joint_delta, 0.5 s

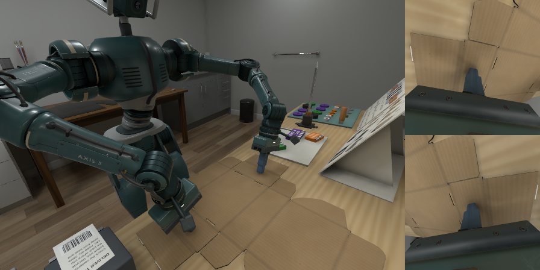R joints 89 41 -119 88 105 -47 42, 493 -176 816, 3 31 -95, -6 -95 -31, 0. L joints 78 37 -102 80 99 -58 34, 513 154 817, -1 -30 -95, -7 -95 30, 0. Torso joints 402. Base. Camera 773 -396 1224, -64 65 -41, 73 68 -5

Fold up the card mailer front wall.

R502479509530491487486500 L518614467672439537638500 B500500500
